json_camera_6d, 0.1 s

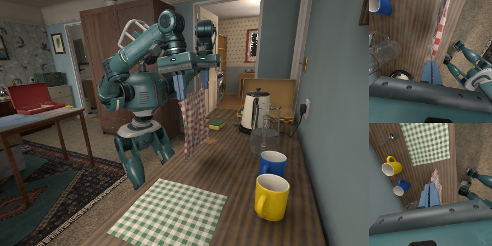R -9 -86 594, 13 97 22, -90 3 44, 2. L 83 -152 779, 4 95 32, -91 -10 41, 2. Base. Camera 413, -4 -95 -32
{"right": {"position": [-0.009, -0.086, 0.594], "rotation": [-0.415, 0.255, -0.873, -0.900, 0.027, 0.436], "gripper": 0.002}, "left": {"position": [0.083, -0.152, 0.779], "rotation": [-0.416, 0.312, -0.854, -0.908, -0.097, 0.407], "gripper": 0.002}, "base": [0.000, 0.000, 0.000]}

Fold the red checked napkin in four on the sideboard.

{"right": {"position": [-0.009, -0.086, 0.594], "rotation": [-0.415, 0.255, -0.874, -0.900, 0.028, 0.435], "gripper": 0.002}, "left": {"position": [0.084, -0.151, 0.779], "rotation": [-0.415, 0.312, -0.855, -0.909, -0.097, 0.406], "gripper": 0.000}, "base": [0.000, 0.000, 0.000]}
